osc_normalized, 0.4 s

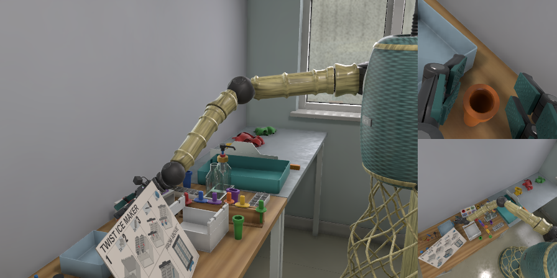R 1058 -65 903, 82 6 -57, 8 -100 1, 58. Camera 908 1301 1545, -12 -96 -27, -99 12 -1

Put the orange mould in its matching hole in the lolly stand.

[0.002, 0.004, 0.002, 0.000, 0.002, 0.001, 0.38]
